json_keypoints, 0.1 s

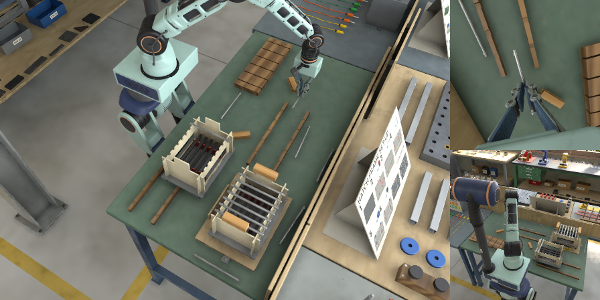R 528 275 76, 1 0 -100, -100 2 -1, 7. Base. Camera 797 -844 1231, -28 50 -82, 87 49 0
{"arm": {"points": [526.7, 274.9, 196.0, 541.5, 274.7, 76.2, 514.8, 275.3, 75.9]}, "base": [0.0, 0.0, 0.000]}

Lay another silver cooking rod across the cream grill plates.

{"arm": {"points": [519.7, 255.0, 244.0, 530.7, 252.8, 124.2, 510.7, 254.4, 124.0]}, "base": [-0.1, 0.0, 0.000]}
